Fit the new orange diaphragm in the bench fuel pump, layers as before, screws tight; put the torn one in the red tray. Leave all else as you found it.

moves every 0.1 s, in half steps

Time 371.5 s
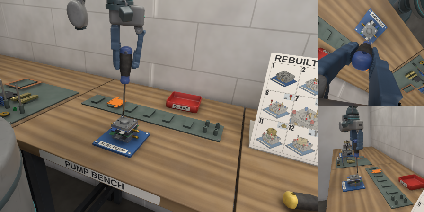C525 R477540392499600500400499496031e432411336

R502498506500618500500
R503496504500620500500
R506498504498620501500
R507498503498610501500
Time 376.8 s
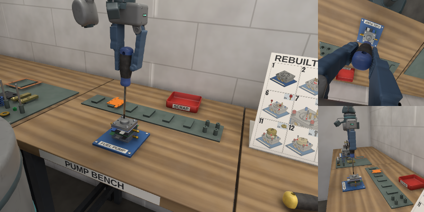C525 R479538385500600500412500547031e431410332

R510498494500618500500
R512498492498618501500
R511498491499618501500
R512498489500618500500
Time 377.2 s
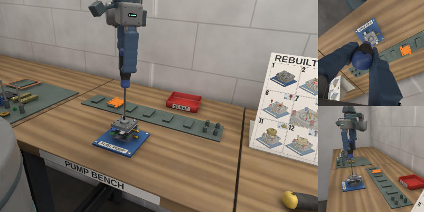C525 R482539384499600500476500597031e433410332

R514498486500618500500
R512496484498618500500
R511496483498618500500
R510498483498616499500
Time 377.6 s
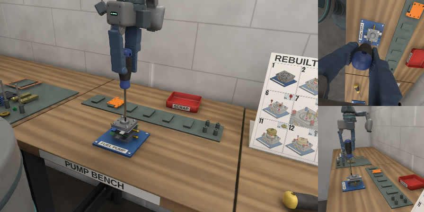C525 R485538381499600500548500588031e434410331

R509498479499616498500
R508496478499618498500
R502496481500618500500
R498496486497618501500
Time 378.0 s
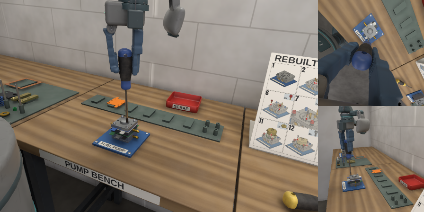C525 R486539377500600500599500514031e434410329

R495498488498618501500
R494498490498610500500
R495504493500572500500
R496510495500530500500
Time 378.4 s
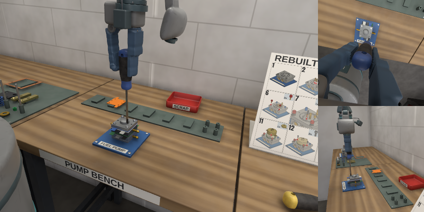C525 R486539376500600500588500452031e433410328

hold
R497504499
R497498499
hold
hold
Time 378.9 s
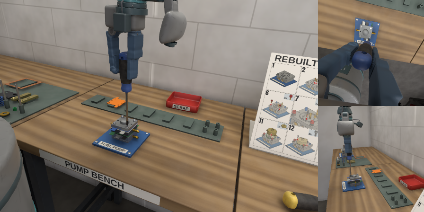C525 R486541376500600500588500452031e434410329

hold
R499498498
R499504498
R499508498500494500500
R498506501502452499500
R500502504502408499500
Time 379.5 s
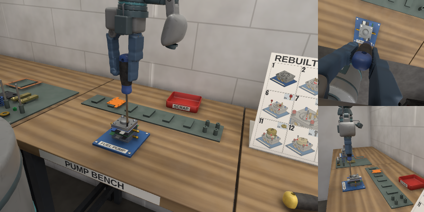C525 R486542376499600500590500456031e435410330

R501500508501382497500
R500500510502376498500
R498500510502376498500
R497500510502376499500
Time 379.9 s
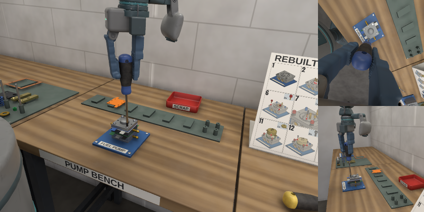C525 R487542378500600500589500545031e435411331

R495500509501376498500
R492500509501376498500
R489500506502378499500
R488500503502378499500
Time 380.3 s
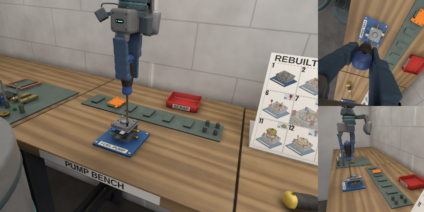C525 R485542380500600500523500597031e435411332

R488500501502376500500
R488500500502376498500
R486500497502376498500
R486500496501376498500
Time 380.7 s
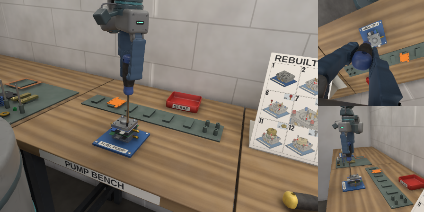C525 R483542380500600500440500580031e434411331

R489500494501376498500
R491500492502376499500
R493500490502378499500
R495500489502378499500
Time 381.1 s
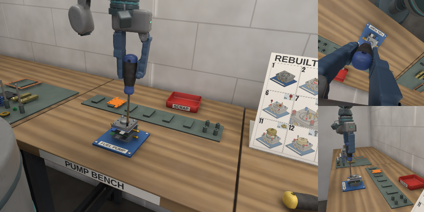C525 R481542378500600500400500505031e433410330

R497500488502376500500
R498502487502376498500
R501502487501376498500
R502502490501384498500
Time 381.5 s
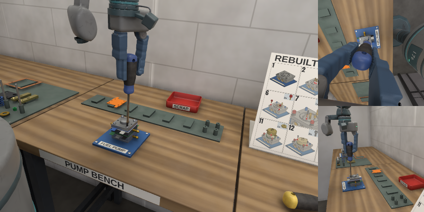C525 R482542376500600500432500427031e433410329

R502502493501426499500
R500502496501470497500
hold
hold
